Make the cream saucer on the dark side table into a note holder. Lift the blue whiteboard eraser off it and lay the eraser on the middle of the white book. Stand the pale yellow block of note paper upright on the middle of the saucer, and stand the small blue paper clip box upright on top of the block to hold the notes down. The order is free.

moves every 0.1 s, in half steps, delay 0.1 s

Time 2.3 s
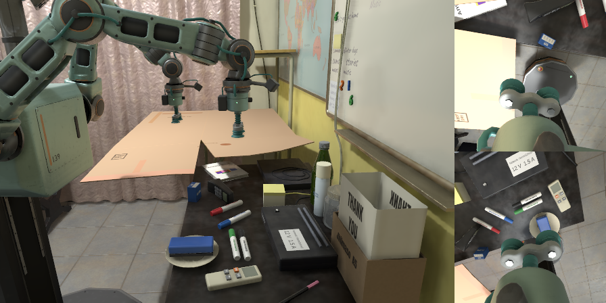C517 R507550442500600500491500400040e428481424 L453560538500600500491500400040e396456515

hold
Le504502489
Le509508472
Le513512461
R497500493 L500502492500502500500
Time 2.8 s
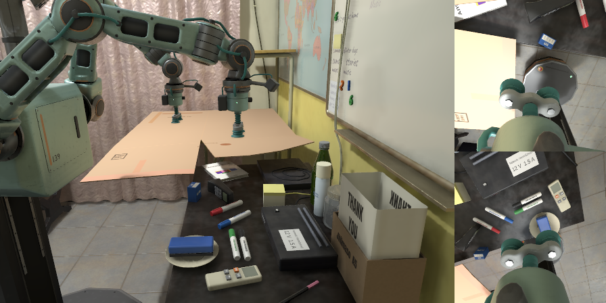C517 R507550442500600500491500400040e428481424 L453560538500600500491500400040e398458510

R488500482 L501508484500506500500
R476500462 L501518465500514500500
R463498438 L501528445500524500500e506506487
R453498417 L504536424500532500500e506502501
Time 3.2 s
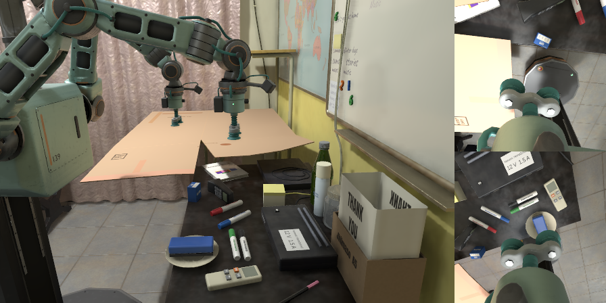C517 R503550437500600500491500400040e425479422 L453562533500600500484500401040e399458507

R447498406 L505542409498536500500e512498518
R445500405 L506546403498538500500e521500524
R445500405 L506546403500540498500e531504524
R445500405 L506546403500540498500e541510523
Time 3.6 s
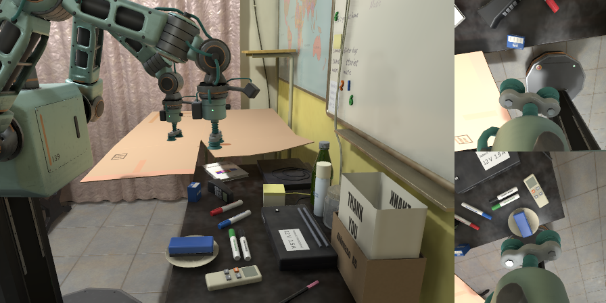C517 R490550415500600500491500400040e414468414 L454573512500600500455500410040e404459510

R444500403 L506546403498540500500e551518512
R444500401 L506548403498540500500e557526499
R444500403 L508548403498540498500e560532496
R447500406 L505548401498540498500e560538484
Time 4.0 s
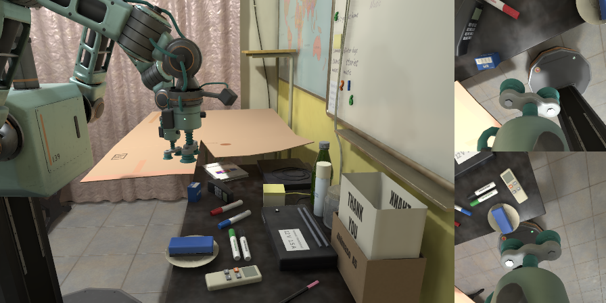C517 R480550398500600500491500400040e407463410 L454582494500600500434500425040e412463511

R453500415 L506546403500540500500e558542474
R462500432 L506546403500540500500e557548469
R475500454 L506546403498540500500e552552463
R488498478 L506548405498540498500e552556463
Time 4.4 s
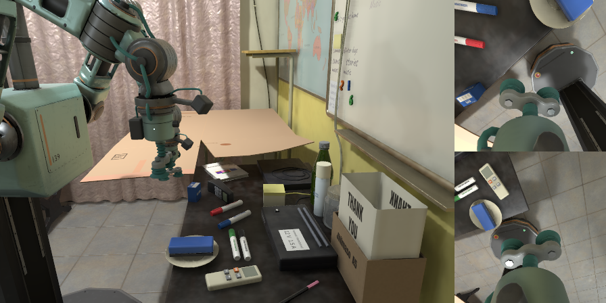C517 R469550381500600500491500400040e401460405 L456593471499600500413500450040e427474504

R495498493 L504548405500540498500e554564465
L506548405500540500500e554572465
L506546405498540500500e550576462
L505544411498536498500e539574460
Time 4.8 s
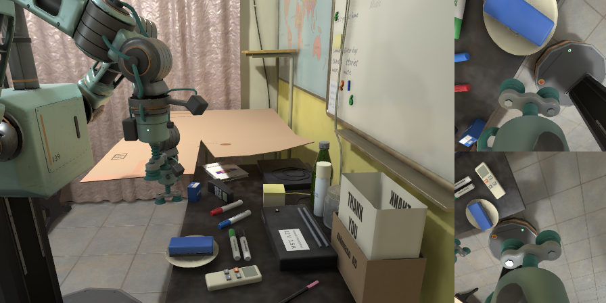C517 R469550380500600500491500400040e401460405 L456602453499600501403499474040e435485498

L505538420500532498500e529568460
L502530438500526498500e518556468
L501520461498518498500e510536478
L500510480e504518489
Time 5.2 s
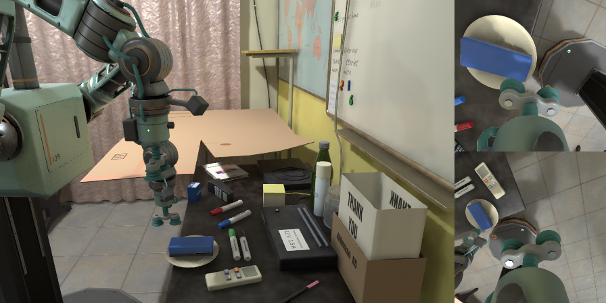C517 R469550380500600500491500400040e401460405 L457609437500600500400500497040e442501489

L500502492500504500500e501506496
hold
L500500502500500500500
L500500502500498500460
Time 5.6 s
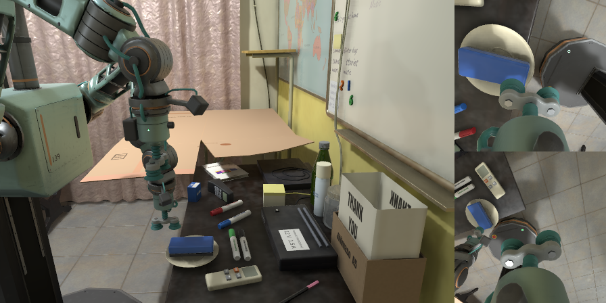C517 R469550380500600500491500400040e401460405 L457610436500600500400500499040e442502488

L500506502
L501516504e508514500
L501530506500502500500e520530506
L503546506e528548507
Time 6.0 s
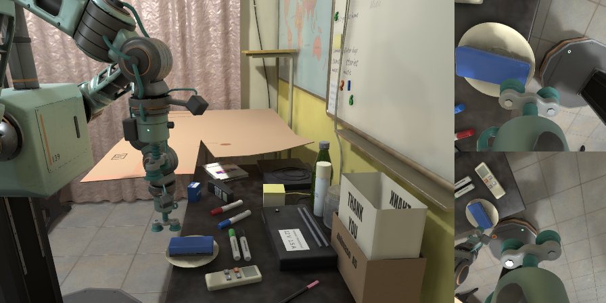C517 R469550380500600500491500400040e401460405 L457612437500600500400500498000e443503488

L501548504e525548505
L500538502e517538503
L500526500e513530502
L500518500e511524504
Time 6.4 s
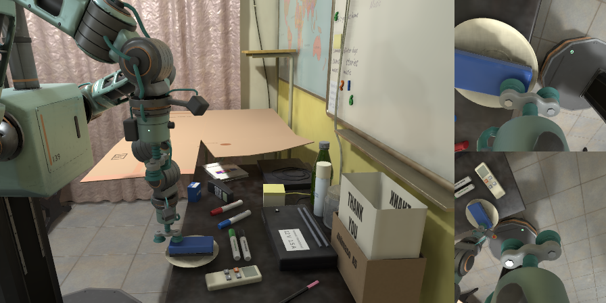C517 R469550380500600500491500400040e401460405 L457621437500600500400500499000e449514489

R500500500 L500510500e507514505
Le505510503
hold
hold
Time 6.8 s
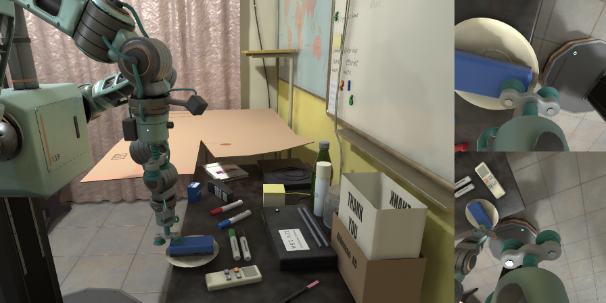C517 R469550380500600500491500400040e401460405 L457622437503600500400503499000e449515489

L498500500
L498488502e507500513
L500466502e506488519
L500442500
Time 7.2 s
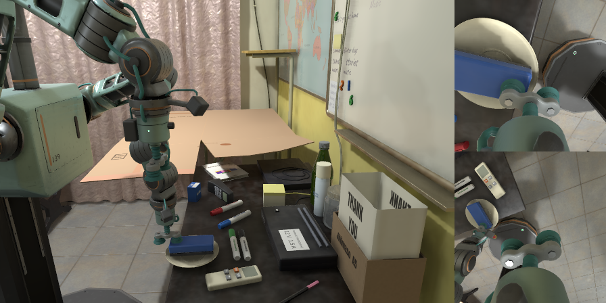C517 R469550380500600500491500400040e401460405 L457620437502600500400502499000e449514490

L498440500
L498454500
L500476500
L500490500
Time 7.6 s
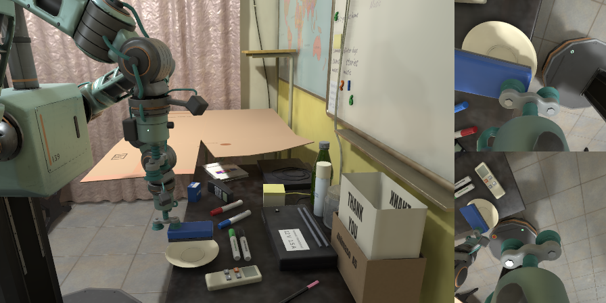C517 R469550380500600500491500400040e401460405 L457609437502600500400502499000e448506493

hold
hold
L500500502500502508500
L502494512
L503488526500500508500
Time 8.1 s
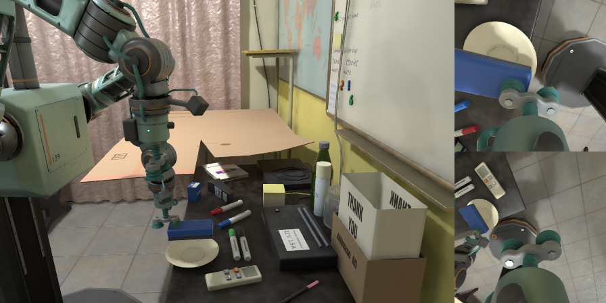C517 R469550380500600500491500400040e401460405 L457609438501600500400501500000e448506494

L504482552500502508500
L507480578500504508500
L507482598499504506500e513472587
L506484607501506506500e510474592
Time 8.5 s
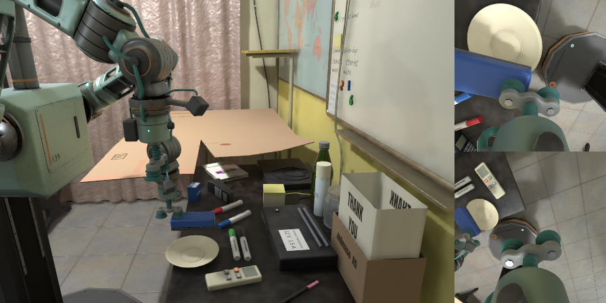C517 R469550380500600500491500400040e401460405 L459605450500600500400500502000e450500507

L509486610501506506500e506476595
L509488610501504506500e502478593
L507492611502504508500e498484594
L507492611e492486593
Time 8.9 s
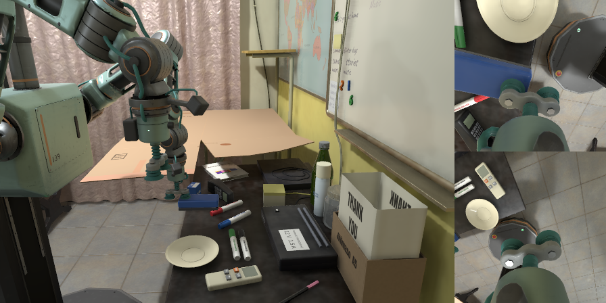C517 R469550380500600500491500400040e401460405 L461603470501600499400501505000e451496522

L509494610501502506500e487488592
L509494610e481490593
L507496611e479494592
L507498611501498506500e475498590
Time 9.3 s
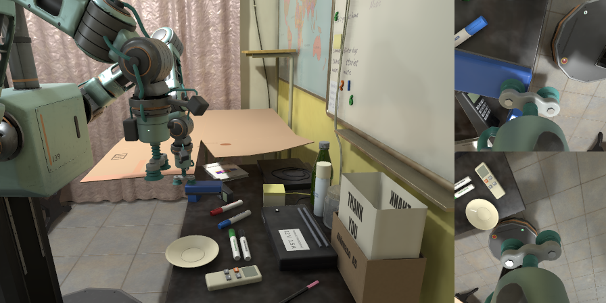C517 R469550380500600500491500400040e401460405 L463602493500600499400500507000e448493542

L509502610501494506500e472502587
L511506610501492506500e470506585
L511510610503486506500e471512581
L511514610503480506500
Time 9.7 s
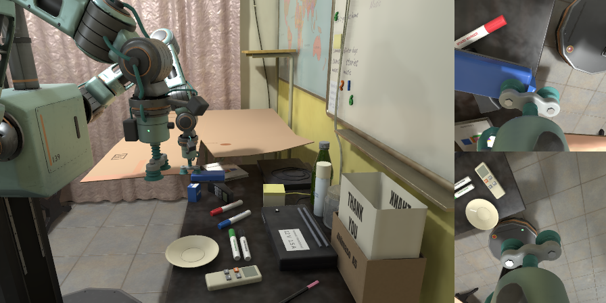C517 R469550380500600500491500400040e401460405 L465602516500600499400500503000e443493561

L510522604501472506500
L511528598501464506500
L512530585501456506500
L516528572501448506500
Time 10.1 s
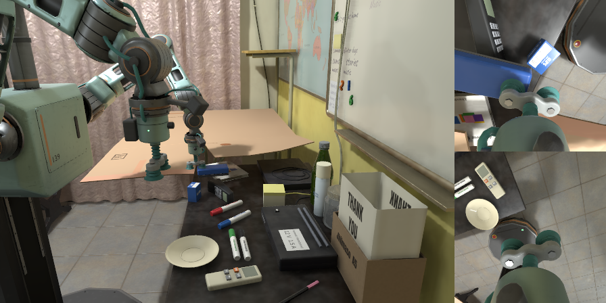C517 R469550380500600500491500400040e401460405 L468606538500600500401500484000e437497577

L515526558501442506500
L515526548501440506500e496532531
L517524537499440506500e497534529
L520524531499438504500e500528520
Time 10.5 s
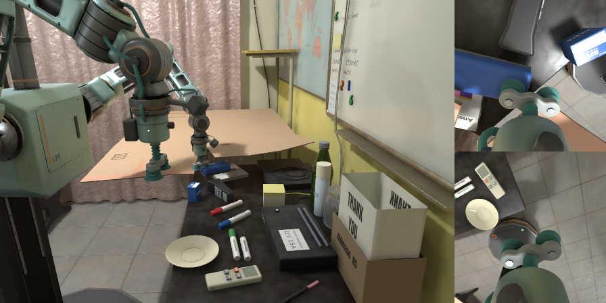C517 R469550380500600500491500400040e401460405 L472612551500600501416500446000e435503584

L521526524499438504500e503528516
L520528521497440505500e505528513
L516532517496450503500e504526511
L513532514496462503500e504524509
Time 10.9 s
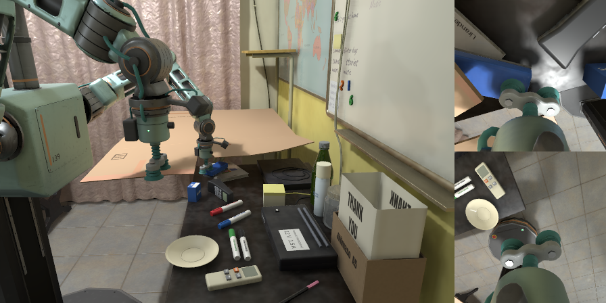C517 R469550380500600500491500400040e401460405 L477618557499600502452501412000e437511586

L507528507496478503500e502520510
L502520502e500512508
Le494504509
hold
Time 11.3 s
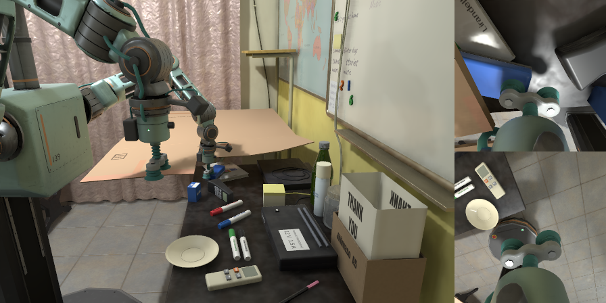C517 R469550380500600500491500400040e401460405 L478623559499600503464503407000e439514586

hold
hold
L500504500491500498530
L500502500
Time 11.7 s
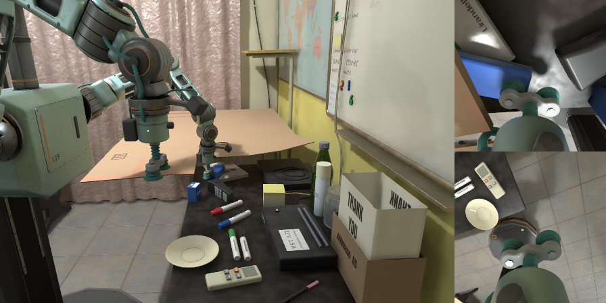C517 R469550380500600500491500400040e401460405 L478623558499600503464503407000e439514586

hold
L500500500494502503500
hold
L498498498
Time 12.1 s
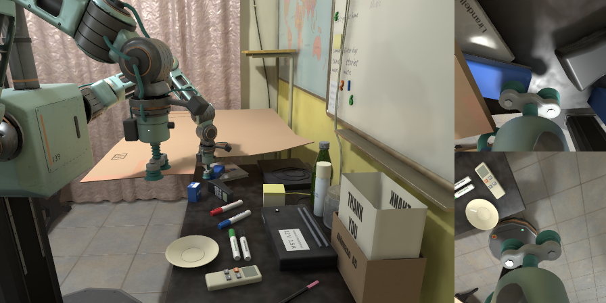C517 R469550380500600500491500400040e401460405 L478623559500600501464501407040e438514587

L495492497498504500500
L490486492498512500500
L483486477500530500500
L479492463500548500500
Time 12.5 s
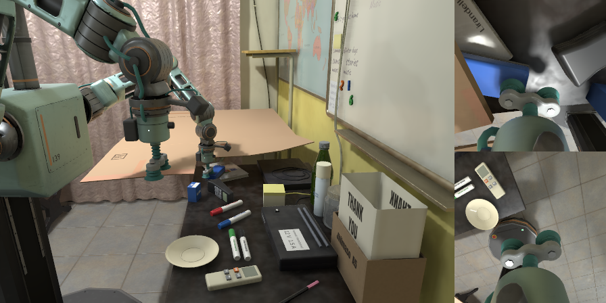C517 R469550380500600500491500400040e401460405 L477621557500600500458500409040e437512587

L478504461500558500500
L482514469500560500500
L489520488502546500500
L499522504504530497500
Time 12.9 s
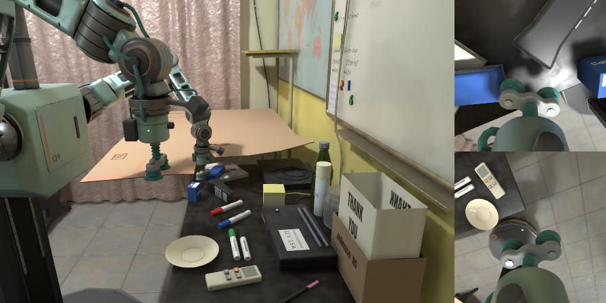C517 R469550380500600500491500400040e401460405 L473622550500600500426500433040e440511583

L506516519507514493500
L509508527508504488500
L512504530509500486500
L512504532512500488500
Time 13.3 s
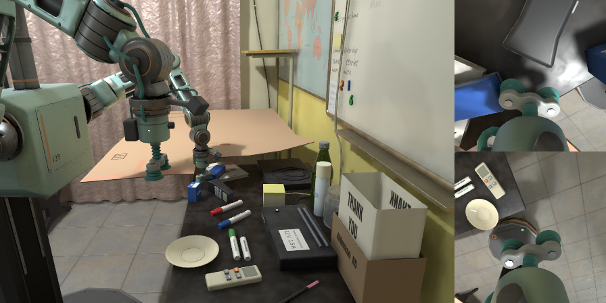C517 R469550380500600500491500400040e401460405 L474625554505600504420506440040e440512583

L510506533512500488500
L510506533512500488500
L512506532510500488500
L512504532510500488500
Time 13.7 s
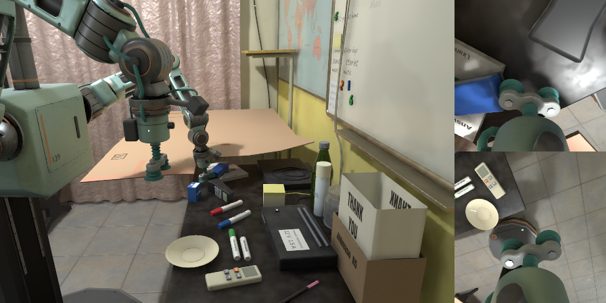C517 R469550380500600500491500400040e401460405 L477627561515598513421520442040e439512584

L512504532510500488500
L512504530512500488500e498512509
L510506531512498488500e496512511
L510504531510498488500e496508509
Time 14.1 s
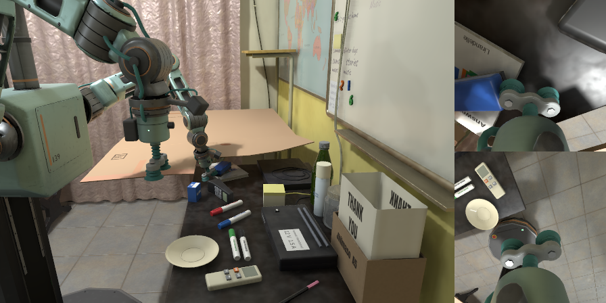C517 R469550380500600500491500400040e401460405 L479628568524595520423531444040e439514586

L510504529510500488500e499506504
L509504525508500490500
L507502513
L503500506502500498500
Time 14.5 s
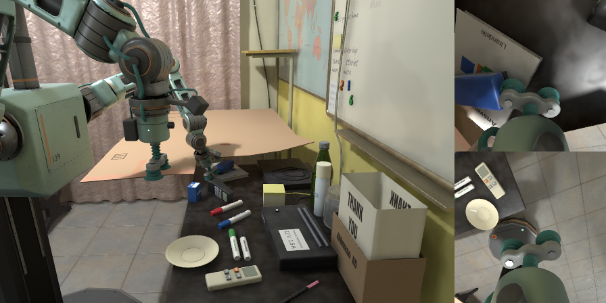C517 R469550380500600500491500400040e401460405 L481628573531592525426539445040e438515587

hold
hold
L495494487498502502500
L495488473497502505500
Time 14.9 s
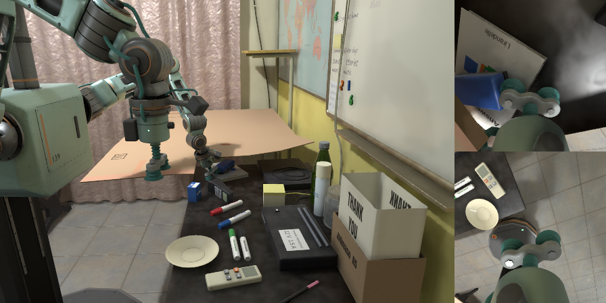C517 R469550380500600500491500400040e401460405 L482628573532591526427541445040e438515587

L496480458495502507500
L498472449495504507500
L504466448497504505500
L511466451497502505500
